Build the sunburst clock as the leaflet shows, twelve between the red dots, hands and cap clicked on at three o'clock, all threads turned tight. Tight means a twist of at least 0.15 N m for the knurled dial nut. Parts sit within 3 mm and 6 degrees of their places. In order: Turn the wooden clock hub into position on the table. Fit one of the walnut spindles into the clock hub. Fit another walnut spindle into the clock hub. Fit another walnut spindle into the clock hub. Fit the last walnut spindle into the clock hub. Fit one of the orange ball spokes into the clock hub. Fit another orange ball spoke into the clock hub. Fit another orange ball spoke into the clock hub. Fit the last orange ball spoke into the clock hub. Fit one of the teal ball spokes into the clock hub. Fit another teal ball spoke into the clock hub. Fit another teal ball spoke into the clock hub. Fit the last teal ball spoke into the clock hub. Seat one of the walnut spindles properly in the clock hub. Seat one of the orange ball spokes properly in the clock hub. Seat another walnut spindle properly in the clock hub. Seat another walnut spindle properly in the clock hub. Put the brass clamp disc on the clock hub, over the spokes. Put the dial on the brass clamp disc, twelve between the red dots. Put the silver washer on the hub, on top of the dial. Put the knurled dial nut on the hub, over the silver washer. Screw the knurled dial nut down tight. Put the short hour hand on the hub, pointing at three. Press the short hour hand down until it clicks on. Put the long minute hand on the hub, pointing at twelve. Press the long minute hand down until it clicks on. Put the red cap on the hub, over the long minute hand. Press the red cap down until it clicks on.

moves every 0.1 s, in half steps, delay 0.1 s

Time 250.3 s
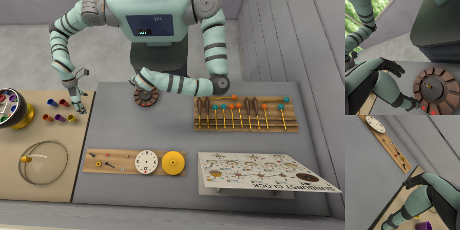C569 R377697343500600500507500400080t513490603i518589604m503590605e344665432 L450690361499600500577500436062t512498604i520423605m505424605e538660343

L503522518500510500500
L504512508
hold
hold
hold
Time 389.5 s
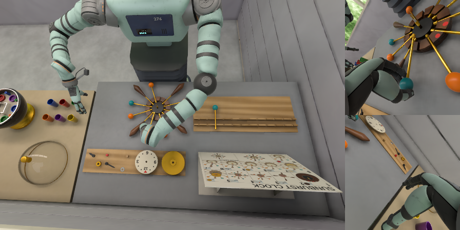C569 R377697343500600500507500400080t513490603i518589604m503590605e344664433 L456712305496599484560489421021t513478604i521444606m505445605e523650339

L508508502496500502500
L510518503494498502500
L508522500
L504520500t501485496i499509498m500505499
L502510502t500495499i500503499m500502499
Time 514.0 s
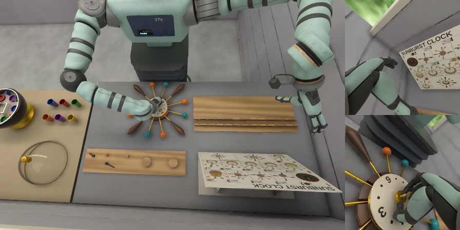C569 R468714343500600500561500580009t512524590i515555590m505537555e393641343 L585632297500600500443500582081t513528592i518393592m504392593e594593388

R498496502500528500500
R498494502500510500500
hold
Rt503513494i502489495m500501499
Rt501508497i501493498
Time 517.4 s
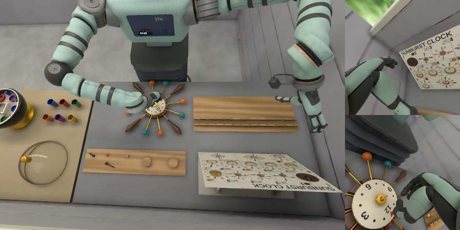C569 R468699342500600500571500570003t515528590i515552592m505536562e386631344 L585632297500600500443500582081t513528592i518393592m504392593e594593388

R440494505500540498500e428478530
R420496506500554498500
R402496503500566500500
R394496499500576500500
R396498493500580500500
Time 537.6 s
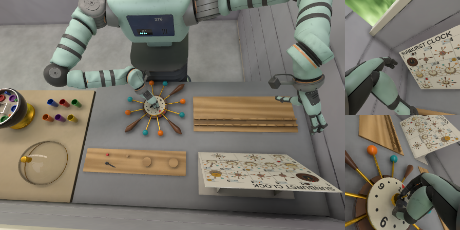C569 R463711345500600500566500425004t515526590i515550591m506537558e380638347 L585632297500600500443500582081t513528592i518393592m504392593e594593388

R500494504t500504498
hold
Rm500500498
R498496502t500504499i501495498m500500498
Rt500502499i501496498m500501498
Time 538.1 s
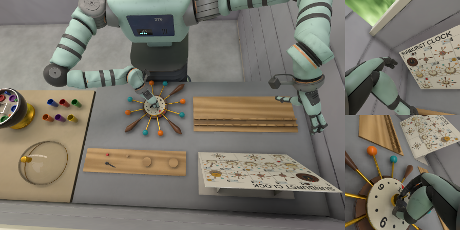C569 R464710345500600500566500425004t515527590i515550592m506537554e380638347 L585632297500600500443500582081t513528592i518393592m504392593e594593388

Rt500501500i500497499m500501500
Rt500501500i500499500m500500501
Rt500499500i500501500
Rt500498500i500502500
Rt500497499i500502499
Rt500497500i500503499
Rt499496500i499505499m500499502
Rm500500505
hold
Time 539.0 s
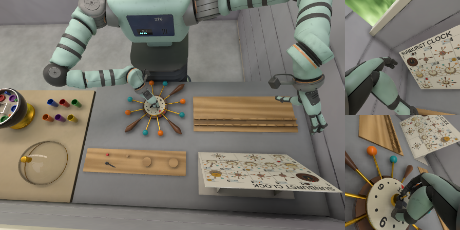C569 R463710345500600500566500425010t514522590i515555591m506536556e380638347 L585632297500600500443500582081t513528592i518393592m504392593e594593388

Rm499500505
R498494502
R498484502
R500474502m500500501
R500466502
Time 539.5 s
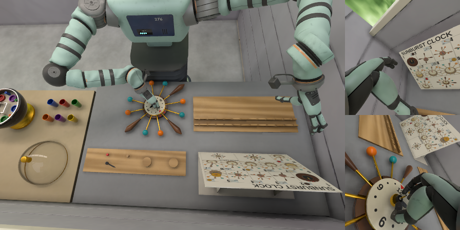C569 R463708345500600500566500425013t514521590i514557591m505536561e380636347 L585632297500600500443500582081t513528592i518393592m504392593e594593388

R498462502m500500501
R498466504
R498476504
hold
hold
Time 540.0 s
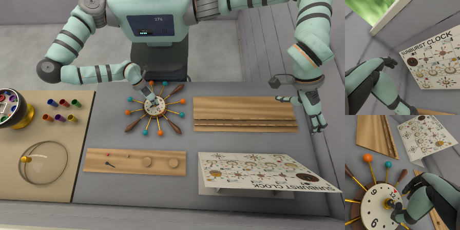C569 R463701345500600500566500425013t514521590i514557591m505536562e379631347 L585632297500600500443500582081t513528592i518393592m504392593e594593388

hold
R500498500
R497502488500500502500
R492508464502502506500e498502502
R483516433501504510500e494512506
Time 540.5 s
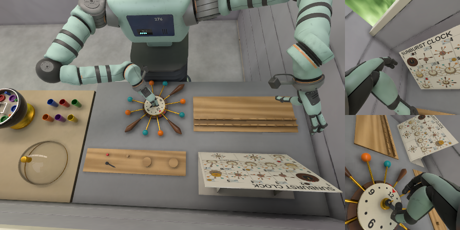C569 R463702341498600500565502424013t514521590i514557591m505536562e379631347 L585632297500600500443500582081t513528592i518393592m504392593e594593388

R473524407503506512500e490522507
R460526386505508512500e488526509
R445524369506508508500e485530511
R427522360506510502500e481534515
R405520359504514498500e481536515
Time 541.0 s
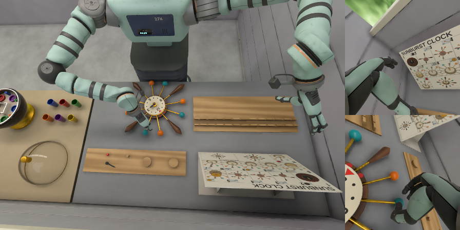C569 R450709308489599507559512420013t514521590i514557591m505536562e375638349 L585632297500600500443500582081t513528592i518393592m504392593e594593388

R387514362500514494500e481534517
R374510375497516490500e483532519
R367508393491518490500e485530519
R370508415488516491500e487526515
R383506438488514495500
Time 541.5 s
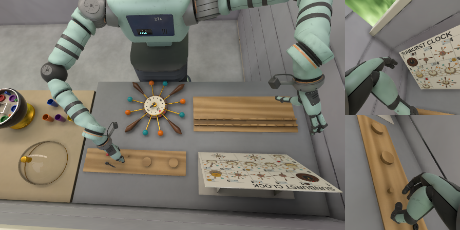C569 R418713276499600506548506412013t514521590i514557591m505536562e371645354 L585632297500600500443500582081t513528592i518393592m504392593e594593389

R410502459488512497500
R445500479492508500500
R476500495496504500500
hold
hold
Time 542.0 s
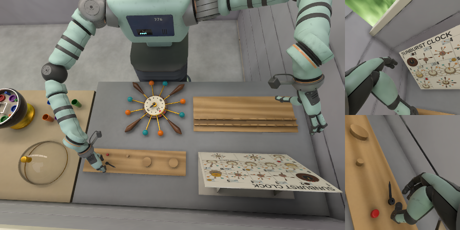C569 R405714270500600500542500409013t514521590i514557591m505536562e369647356 L585632297500600500443500582081t513528592i518393592m504392593e594593388

hold
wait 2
R502496502
hold
R500496504
hold
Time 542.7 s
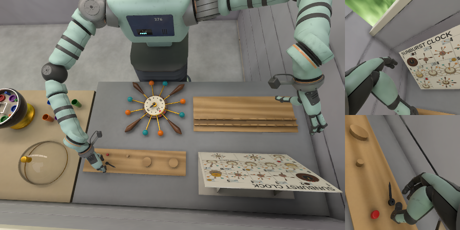C569 R405714270500600500542500409013t514521590i514557591m505536562e369647356 L585632297500600500443500582081t513528592i518393592m504392593e594593388

hold
R500514504
R502528506500502502500
R502532506
R500524504
R500512504
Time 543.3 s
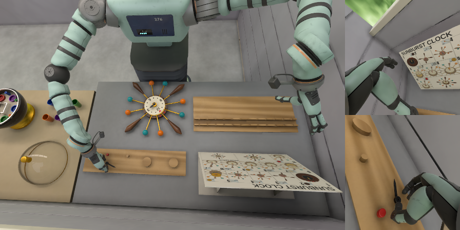C569 R405719270499600500542501409013t514521590i514557591m505536562e370650356 L585632297500600500443500582081t513528592i518393592m504392593e594593388

R500502504
hold
Rt500502500i500498500
Rt501504500i501495500
hold
Rt501504500i501495500
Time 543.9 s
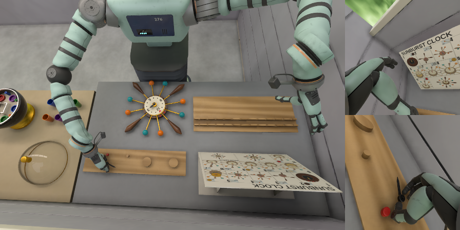C569 R406721271499600500542500409009t514523590i515555591m505536562e371651356 L585632297500600500443500582081t513528592i518393592m504392593e594593388

Ri500495500
hold
Rt500498500i499500500
Rt500500499i501498499m500500499
Rt500503498i501496498m500500497
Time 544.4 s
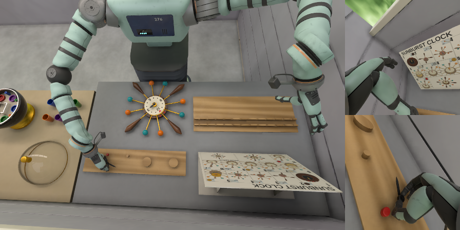C569 R406721271499600500542500409006t515525590i515551592m505536562e371651356 L585632297500600500443500582081t513528592i518393592m504392593e594593388

hold
Rt500505499i500495498m500500497
R500490502m500500497
R500484502t500503500i500497499
Rt500501500i500498500m500500497
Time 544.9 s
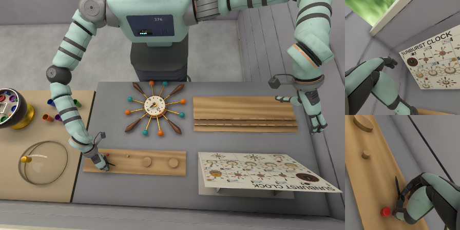C569 R405720270499600500542500409004t514526590i515549591m505536558e371651356 L585632297500600500443500582081t513528592i518393592m504392593e594593388

R500492504m500501498
Rm500501499
R500496502t501502499
R500496502
R500486502
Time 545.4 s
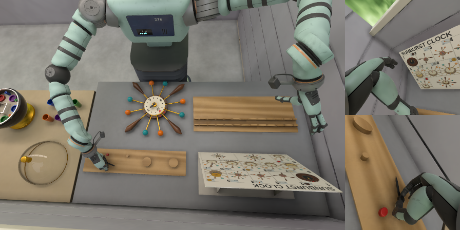C569 R405720271499600500542500409005t515526590i515549592m505537556e370650356 L585632297500600500443500582081t513528592i518393592m504392593e594593388

R500474504
R505456512
R517442525500504500500
R538444550500508498500m500500501
R556450577500512498500i501497498
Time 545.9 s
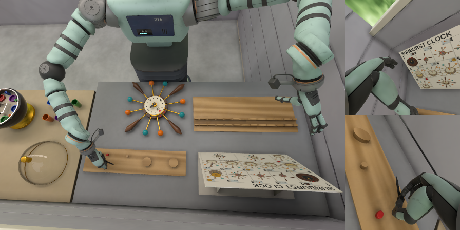C569 R408710274499600500540500408005t515526590i515549592m505537556e364643358 L585632297500600500443500582081t513528592i518393592m504392593e594593388

R569464594500514500500t500503499m501500500
R577478600502516500500t500504499i501496498m500500498
R579486604502516498500
R579492604502516498500t500505498i500495497m500500498
R579496602502516498500m500501498
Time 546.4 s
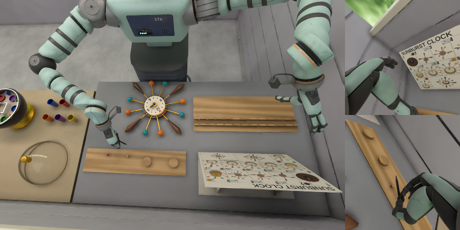C569 R428703300500600499526499404004t515526590i516549591m505537555e360642362 L585632297500600500443500582081t513528592i518393592m504392593e594593388

R579498604502516500500t501506498i501494497e535526478
R579498604500516500500e548530470
R579500602500516500500
R575500598502516500500
R568498588502514500500
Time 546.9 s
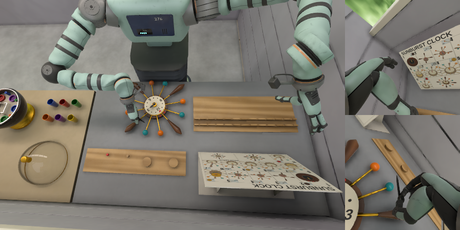C569 R449703328500600499511499401004t515526590i515549591m505538553e374652354 L585632297500600500443500582081t513528592i518393592m504392593e594593388

R556500573502512500500
R545500560500510500500
R530500544500508500500t501505498i501495498e549514486
R519498527t501504498i501496498
R507498514t500502499i500498499m500499501
